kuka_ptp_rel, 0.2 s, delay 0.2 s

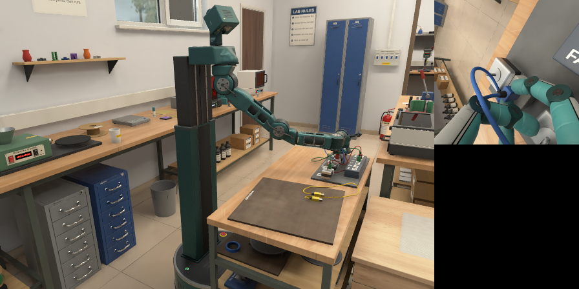R joints -18 45 42 89 -73 89, 569 377 60, -3 75 -66, -2 -66 -75, 23, tips 0 28 112, 14 8 150, -13 8 150. Torso joints 635. Base. Camera 861 -1282 593, -52 80 -30, 84 54 -2

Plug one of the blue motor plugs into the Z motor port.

PTP_REL {A1 0.23, A2 -1.38, A3 4.44, A4 -0.90, A5 -0.28, A6 3.07}
GRIP(7.7)
